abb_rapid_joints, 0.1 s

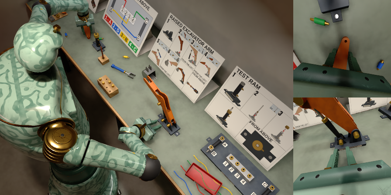R joints 73 31 -127 109 4 -78 -41, 467 -104 30, 82 24 -52, 28 -96 0, 24. L joints 28 78 -52 56 116 -71 73, 313 687 16, 0 0 -100, -99 14 0, 36. Torso joints 377. Base. Camera 183 -677 1267, 20 50 -84, 93 -37 0
T_ROB_R: MoveAbsJ [73.1,31.1,-126.6,109.2,4.3,-78.3,-40.8], vmax, fine, tool0;
T_ROB_R: g_MoveTo 23.6;
T_ROB_L: MoveAbsJ [28.5,77.7,-51.7,55.5,116.4,-71.4,73.2], vmax, fine, tool0;
T_ROB_L: g_MoveTo 36.5;
Set_torso [377.2];
Set_base [0.0,0.0,0.0];

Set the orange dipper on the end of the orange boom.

T_ROB_R: MoveAbsJ [73.7,31.4,-126.2,110.4,5.5,-78.6,-41.3], vmax, fine, tool0;
T_ROB_L: MoveAbsJ [28.4,78.6,-51.6,56.6,116.6,-71.6,73.8], vmax, fine, tool0;
T_ROB_L: g_MoveTo 26.8;
Set_base [0.0,0.1,0.0];
